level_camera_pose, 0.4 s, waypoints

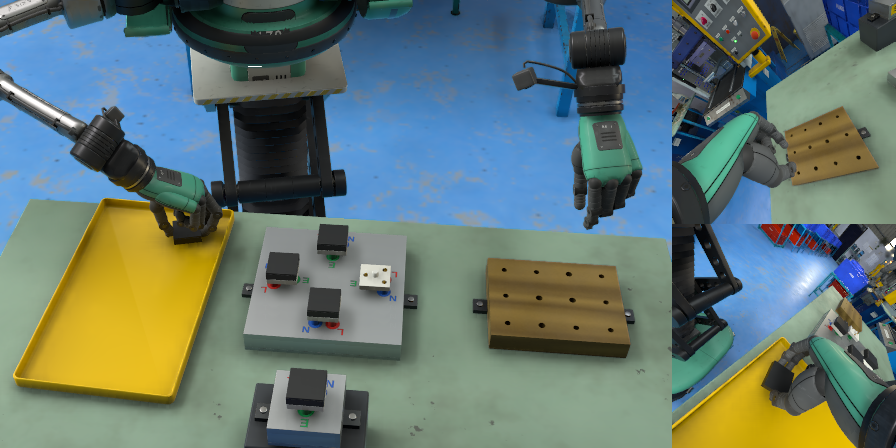R -237 975 1050, 0 100 0, 98 0 19, 38, tips 15 21 124, 23 74 125, 6 73 125, -10 40 63, -21 39 56. L 345 832 929, 1 100 1, -13 -1 99, 13, tips 15 -27 124, 15 -67 126, 7 -44 74, -10 -40 66, -21 -39 60. Base. Camera 997, 0 68 74, 100 0 0
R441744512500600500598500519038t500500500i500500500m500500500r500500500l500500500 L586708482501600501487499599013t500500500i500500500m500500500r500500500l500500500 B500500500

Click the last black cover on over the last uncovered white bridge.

R444730511500600500598500518023t503534488i498481495m500481493r500500496l500501497 Lm500500499
